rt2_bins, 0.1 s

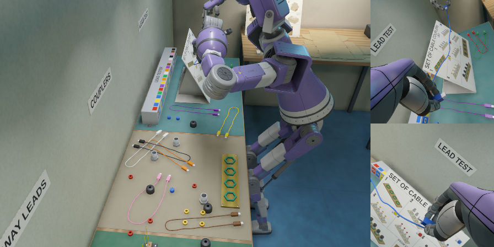R 364 -328 373, 0 1 -100, 99 17 0, 8, tips 15 34 124, 24 57 126, 6 58 125, -10 43 56. L 383 23 324, -1 0 -100, -50 87 0, 8, tips 15 -35 124, 23 -58 126, 6 -59 126, -11 -43 56. Base. Camera 317 1341 966, 9 -79 -60, -99 -11 -1

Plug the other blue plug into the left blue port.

0 128 128 129 128 128 128 255 128 128 128 128 128 128 128 128 128 128 128 128 128 128 128 128 128 128 255 128 128 128 128 128 128 128 128 128 128 128 128 128 128 128
